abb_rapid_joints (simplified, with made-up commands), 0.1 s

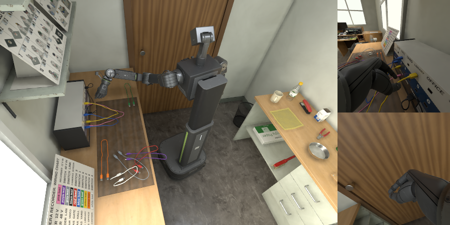R joints -8 12 2 128 21 -51 75, 500 -181 201, 56 74 -37, 76 -64 -11, 0, tips 10 36 103, 16 43 105, 5 36 58, -8 35 51, -18 33 46. L joints 54 2 67 89 -88 -72 101, 353 663 227, 17 62 -76, 96 -27 0, 5, tips 12 -27 104, 14 -52 106, 5 -36 62, -8 -35 54, -18 -33 49. Torso joints 809. Base. Camera -759 769 1282, 53 -37 -76, -49 -87 8
T_ROB_R: MoveAbsJ [-8.4,11.8,2.2,128.5,21.1,-51.4,75.0], v10, fine, tool0;
T_ROB_R: g_MoveTo 0.0;
T_ROB_R: Set_thumb [10.0,36.0,103.4];
T_ROB_R: Set_index [16.4,42.7,105.4];
T_ROB_R: Set_middle [5.5,36.4,57.7];
T_ROB_R: Set_ring [-8.2,34.9,51.3];
T_ROB_R: Set_little [-18.3,33.3,46.5];
T_ROB_L: MoveAbsJ [53.8,2.3,67.0,88.7,-88.5,-71.8,101.5], v10, fine, tool0;
T_ROB_L: g_MoveTo 4.7;
T_ROB_L: Set_thumb [12.3,-26.8,103.8];
T_ROB_L: Set_index [13.7,-51.9,105.5];
T_ROB_L: Set_middle [5.3,-36.4,61.9];
T_ROB_L: Set_ring [-8.1,-34.8,53.8];
T_ROB_L: Set_little [-18.0,-33.0,48.9];
Set_torso [809.0];
Set_base [0.0,0.0,0.0];

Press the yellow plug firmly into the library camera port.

T_ROB_R: MoveAbsJ [-8.3,11.8,2.2,128.6,21.1,-51.5,75.0], v10, fine, tool0;
T_ROB_R: Set_thumb [12.0,39.7,102.4];
T_ROB_R: Set_index [17.0,39.8,104.4];
T_ROB_R: Set_middle [5.4,36.4,57.6];
T_ROB_R: Set_ring [-8.2,35.0,51.2];
T_ROB_R: Set_little [-17.9,33.3,47.0];
T_ROB_L: MoveAbsJ [54.5,7.7,69.6,82.6,-87.5,-68.9,102.2], v300, fine, tool0;
T_ROB_L: g_MoveTo 7.9;
T_ROB_L: Set_thumb [12.3,-24.6,103.8];
T_ROB_L: Set_index [13.6,-54.0,105.7];
T_ROB_L: Set_middle [5.3,-36.4,62.5];
T_ROB_L: Set_ring [-8.1,-34.8,54.2];
T_ROB_L: Set_little [-18.0,-33.1,49.5];
Set_base [0.0,0.1,0.0];
